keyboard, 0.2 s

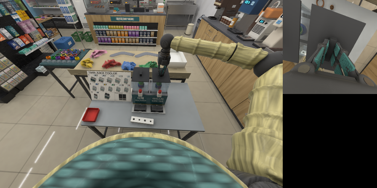R 158 471 614, 0 100 0, 100 0 -5, 17. Base. Head 1 50. Camera 812, 0 77 64, 100 0 0

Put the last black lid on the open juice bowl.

> f1 s1 z10
